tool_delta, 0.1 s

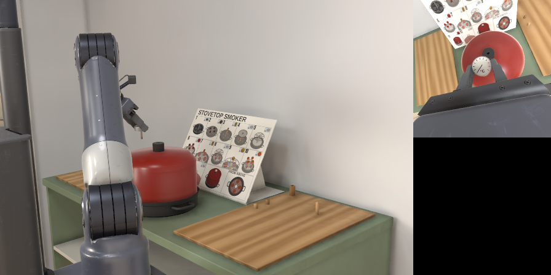R -223 290 1590, 52 74 43, 63 1 -78, 42. Base. Camera 562, -1 20 98, 100 3 0

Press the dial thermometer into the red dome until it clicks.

R496500505500500500489 B500500500
